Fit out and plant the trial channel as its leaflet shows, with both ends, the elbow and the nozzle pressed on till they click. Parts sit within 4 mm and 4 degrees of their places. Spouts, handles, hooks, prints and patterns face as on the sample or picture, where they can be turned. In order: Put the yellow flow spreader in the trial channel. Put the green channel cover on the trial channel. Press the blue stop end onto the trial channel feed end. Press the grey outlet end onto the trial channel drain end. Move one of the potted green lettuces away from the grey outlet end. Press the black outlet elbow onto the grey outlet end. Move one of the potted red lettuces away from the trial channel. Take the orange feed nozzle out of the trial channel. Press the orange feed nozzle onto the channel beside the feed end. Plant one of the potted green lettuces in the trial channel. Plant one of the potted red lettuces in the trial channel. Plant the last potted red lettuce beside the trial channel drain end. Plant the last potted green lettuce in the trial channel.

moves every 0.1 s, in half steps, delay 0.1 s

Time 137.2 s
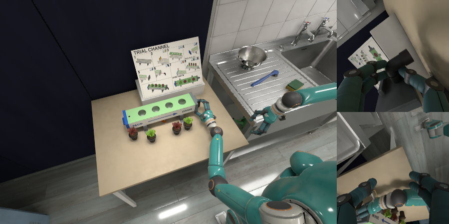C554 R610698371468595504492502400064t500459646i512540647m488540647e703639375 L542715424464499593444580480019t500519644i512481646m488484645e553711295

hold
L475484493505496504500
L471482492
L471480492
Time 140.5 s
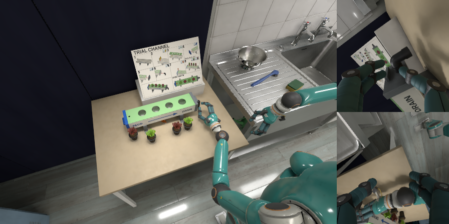C554 R610698370469595504492502400064t500459646i512540647m488540647e703639375 L548712414461500592447582478025t500520643i512476647m488480646e556716288

L522400476514486470500t500504502
R496498502 L508398483512486469500m500497501e528494525
R472486503 L483400489514486470500t500502501m500498500e514488534
R445472505 L457406493514486470500
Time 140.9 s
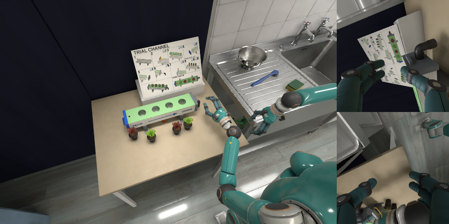C554 R609697371469595504492502400064t500459646i512540647m488540647e702639375 L551691409453501588469593482031t500524645i512476647m488476647e563717288

R422460504 L434418496513488467500
R412452501 L422426499515488468500t500501500
R409448492 L413436500515490471500
R410448482 L409442502515490471500
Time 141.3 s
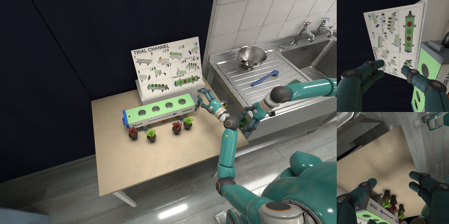C554 R592688371469595504492502400064t500459646i512540647m488540647e687635376 L537674408446505584493599490033t500525645i512476647m488476647e562713296

R409458476 L406446502515492468500
R410482474 L404456505515492468500e465468531
R420522485 L400464507517494470500e462468526
R436558497502500501500 L397472510518494471500e461470523
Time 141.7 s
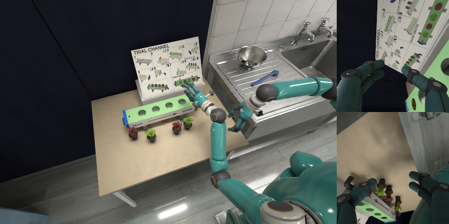C554 R573682366469595504492502400064t500459646i512540647m488540647e667631373 L516663409442508581517599502033t500526645i512476647m488476647e556707303

R455564502 L400482513518496471500
R471552505 L405486514518498474500
R485526503 L420488510516500480500
R497510500 L441494507510500487500
